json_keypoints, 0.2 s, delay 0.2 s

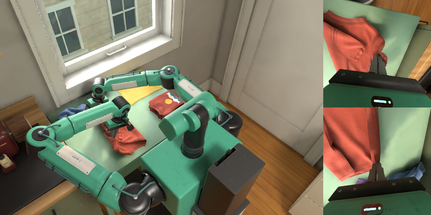R 708 70 802, 4 27 -96, 0 96 27, 4. L 492 89 855, 11 28 -96, 7 96 28, 3. Base. Camera -249 412 1912, 51 -44 -74, -65 -76 1
{"right": {"points": [703.2, 37.5, 917.6, 707.7, 58.2, 798.9, 707.8, 81.0, 805.2]}, "left": {"points": [479.3, 56.3, 969.9, 492.8, 100.4, 858.5, 491.1, 78.5, 852.0]}, "base": [0.0, 0.0, 0.000]}

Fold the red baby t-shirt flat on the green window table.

{"right": {"points": [703.7, 3.3, 911.3, 707.9, 43.9, 797.8, 707.8, 66.8, 808.8]}, "left": {"points": [478.8, -7.8, 965.3, 489.8, 55.1, 862.9, 493.6, 31.9, 852.3]}}
